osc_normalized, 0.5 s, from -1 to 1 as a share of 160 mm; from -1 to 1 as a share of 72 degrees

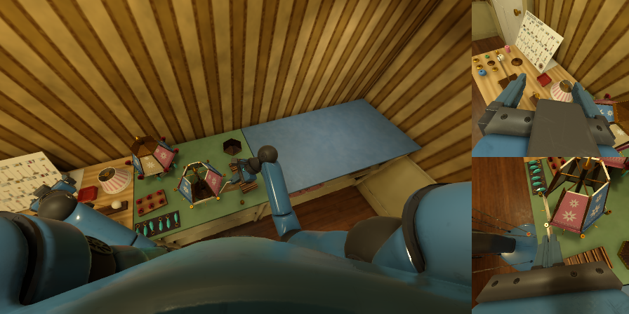R 394 -10 265, -8 60 -80, 98 21 5, 3. L 349 648 387, 47 76 -45, 85 -52 1, 94. Base. Camera 99 -5 934, 54 -3 -84, -6 -100 0

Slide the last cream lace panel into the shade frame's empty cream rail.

[-0.118, 0.647, 0.115, -0.070, 0.068, 0.012, 1.00, 0.000, 0.000, 0.000, 0.000, 0.000, 0.000, -1.00, 0.000, 0.000, 0.000]
